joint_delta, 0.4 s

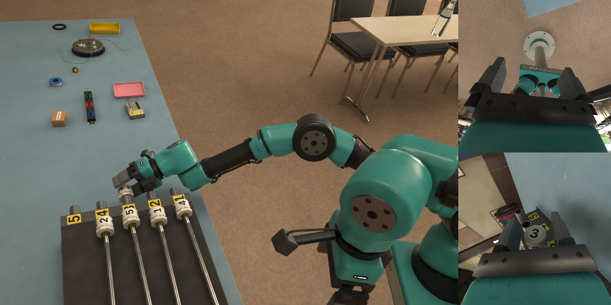R joints 7 68 59 -89 -22 -36, 974 -218 77, 78 46 -42, -38 -18 -91, 56. L joints -27 12 99 -18 79 32, 501 175 409, 0 0 -100, 0 -100 0, 94. Camera 688 476 896, 0 -75 -67, -99 -10 11

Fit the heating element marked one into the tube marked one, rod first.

R502471547542497453500
